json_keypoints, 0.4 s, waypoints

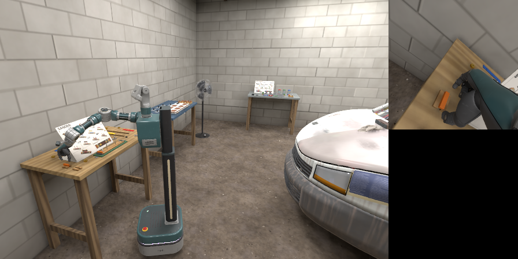R 641 93 66, -2 0 -100, 90 -43 -2, 38, tips 15 11 124, 15 83 125, 6 44 74, -10 40 66, -22 39 59. Base. Camera -130 1542 768, -11 -94 -33, -99 11 0
{"arm": {"points": [643.2, 92.8, 185.9, 614.9, 105.6, 66.4, 666.9, 81.1, 65.3], "thumb": [15.2, 10.6, 124.0], "index": [15.0, 82.5, 125.2], "middle": [6.2, 43.7, 74.2], "ring": [-9.9, 40.0, 66.1], "little": [-21.5, 38.8, 59.3]}, "base": [0.0, 0.0, 0.000]}

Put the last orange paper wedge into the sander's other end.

{"arm": {"points": [644.7, 87.6, 150.7, 617.7, 100.3, 30.9, 670.0, 76.3, 30.4], "thumb": [15.2, 10.1, 124.0], "index": [15.0, 82.0, 125.1], "middle": [6.2, 43.9, 73.8], "ring": [-9.9, 40.1, 65.4], "little": [-21.1, 39.2, 59.1]}}
